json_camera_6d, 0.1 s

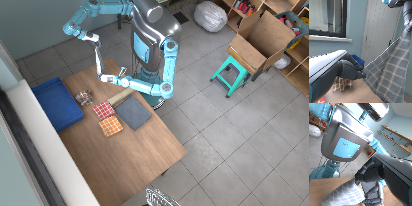R -391 -394 1489, 4 36 93, 100 1 -5, 0, tips 11 42 125, 20 47 124, 4 52 126. L -376 -204 1564, -53 -33 78, 85 -18 50, 0, tips 13 -42 125, 17 -53 126, 4 -50 125. Base. Camera 1505, 13 -48 -87
{"right": {"position": [-0.391, -0.394, 1.489], "rotation": [0.024, -0.932, 0.362, 0.999, 0.006, -0.049], "gripper": 0.000, "thumb": [0.011, 0.042, 0.125], "index": [0.020, 0.047, 0.124], "middle": [0.004, 0.052, 0.126]}, "left": {"position": [-0.376, -0.204, 1.564], "rotation": [0.024, -0.928, -0.372, 0.847, -0.179, 0.501], "gripper": 0.000, "thumb": [0.013, -0.042, 0.125], "index": [0.017, -0.053, 0.126], "middle": [0.004, -0.050, 0.125]}, "base": [0.000, 0.000, 0.000]}

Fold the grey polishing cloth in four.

{"right": {"position": [-0.399, -0.397, 1.499], "rotation": [0.058, -0.929, 0.366, 0.997, 0.036, -0.066], "gripper": 0.000, "thumb": [0.018, 0.066, 0.116], "index": [0.019, 0.034, 0.118], "middle": [0.005, 0.043, 0.122]}, "left": {"position": [-0.369, -0.199, 1.543], "rotation": [-0.077, -0.959, -0.274, 0.839, -0.211, 0.502], "gripper": 0.000, "thumb": [0.017, -0.065, 0.116], "index": [0.019, -0.037, 0.120], "middle": [0.005, -0.044, 0.122]}, "base": [0.000, 0.000, 0.000]}
